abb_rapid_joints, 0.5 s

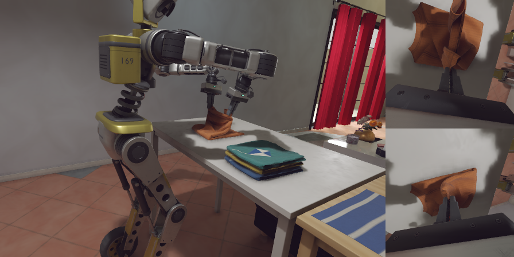R joints 82 34 -92 89 -79 76 -37, 446 -92 884, -18 26 -95, -98 -1 18, 4. L joints 68 27 -73 84 -92 90 -40, 454 75 883, -19 -24 -95, -98 8 18, 4. Torso joints 406. Base. Camera -388 -944 1130, 56 78 -28, 82 -57 6
T_ROB_R: MoveAbsJ [81.6,33.8,-92.5,88.7,-79.2,76.4,-37.1], vmax, fine, tool0;
T_ROB_R: g_MoveTo 4.1;
T_ROB_L: MoveAbsJ [68.4,27.5,-72.7,84.0,-92.2,90.1,-40.0], vmax, fine, tool0;
T_ROB_L: g_MoveTo 4.0;
Set_torso [406.3];
Set_base [0.0,0.0,0.0];

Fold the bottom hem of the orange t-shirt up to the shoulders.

T_ROB_R: MoveAbsJ [78.5,28.6,-92.8,76.4,-78.7,76.4,-44.8], vmax, fine, tool0;
T_ROB_R: g_MoveTo 5.8;
T_ROB_L: MoveAbsJ [67.7,21.9,-73.9,70.5,-92.7,88.8,-48.4], vmax, fine, tool0;
T_ROB_L: g_MoveTo 6.3;
Set_base [0.1,0.0,0.0];
